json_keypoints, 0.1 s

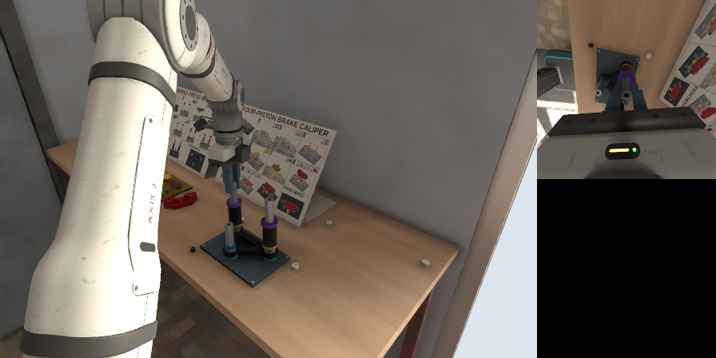R 557 318 160, 0 0 -100, 98 19 0, 18. Base. Camera 46 -217 571, 68 56 -47, 63 -78 -1
{"arm": {"points": [557.2, 318.0, 280.3, 538.6, 314.3, 160.3, 575.9, 321.4, 160.3]}, "base": [0.0, 0.0, 0.000]}

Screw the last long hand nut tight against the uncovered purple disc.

{"arm": {"points": [556.7, 315.9, 281.1, 540.2, 319.7, 161.2, 573.2, 311.7, 161.1]}, "base": [0.1, 0.0, 0.001]}
